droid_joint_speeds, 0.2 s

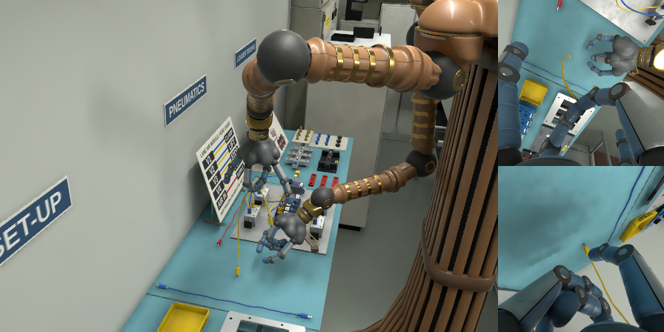R joints 1 -12 -36 95 -8 -37 3, 523 150 77, 61 43 -66, 56 35 75, 0, tips 0 29 136, 30 0 179, 0 -24 90, -30 0 179. L joints 45 102 -120 123 -96 59 -31, 545 196 355, 0 0 -100, -29 -96 0, 0, tips 0 7 163, 115 0 177, 0 -8 162, -116 0 177. Torso joints 655. Base. Camera 252 1447 1071, 22 -87 -44, -97 -26 2

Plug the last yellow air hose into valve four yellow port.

[0.01, 0.44, -0.20, -0.51, 0.13, 0.21, 0.37, 1.00, 0.000, 0.000, 0.000, 0.000, 0.000, 0.000, 0.000, 0.000, 0.000, 0.000, 0.000, 0.000, 0.06, 0.03, 0.02, -0.10, 0.10, 0.00, -0.20, 1.00, 0.000, 0.000, 0.000, 0.000, 0.000, 0.000, 0.000, 0.000, 0.000, 0.000, 0.000, 0.000, 0.000, 0.000, 0.000, 0.00]
